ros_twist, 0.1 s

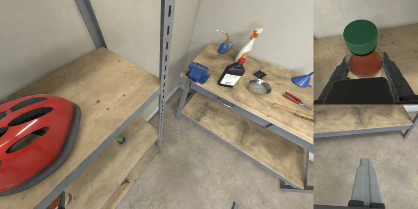R 173 -417 82, 48 -60 -64, -78 -63 0, 0. L 184 472 193, 52 58 -63, 74 -67 0, 56. Base. Camera 270 2 889, 55 1 -83, 2 -100 0

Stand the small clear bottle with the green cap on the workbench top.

right_twist: {linear: {x: 0.000, y: 0.000, z: 0.000}, angular: {x: 0.00, y: 0.00, z: 0.00}}
right_gripper: {position: 0.000}
left_twist: {linear: {x: 0.000, y: 0.000, z: 0.000}, angular: {x: 0.00, y: 0.00, z: 0.00}}
left_gripper: {position: 0.052}
cmd_vel: {linear: {x: 0.086, y: -0.161}, angular: {z: -0.22}}
